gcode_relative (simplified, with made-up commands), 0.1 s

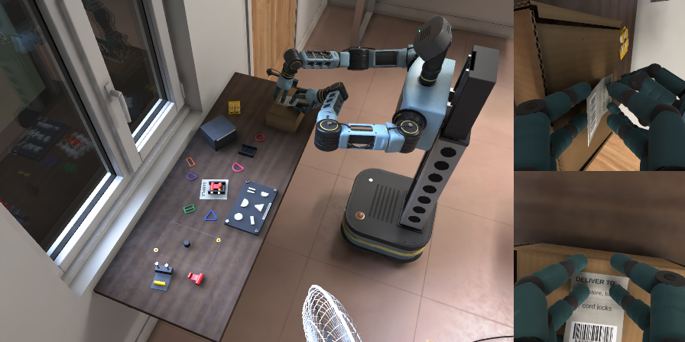R 629 1 94, 23 2 -97, 9 -100 0, 21, tips 18 -19 131, 19 19 131, -19 18 131, -19 -19 131. L 548 25 105, 83 -4 -55, 55 -2 83, 15, tips 19 16 131, 19 -16 131, -19 -19 132, -19 16 131. Base. Camera 153 1381 1439, 24 -56 -79, -93 -37 -2

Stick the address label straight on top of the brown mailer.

T1 G91 G1 X0.0 Y0.0 Z0.0 A0.0 B0.0 C0.0 S21.8
T2 G91 G1 X-0.8 Y-0.3 Z-0.2
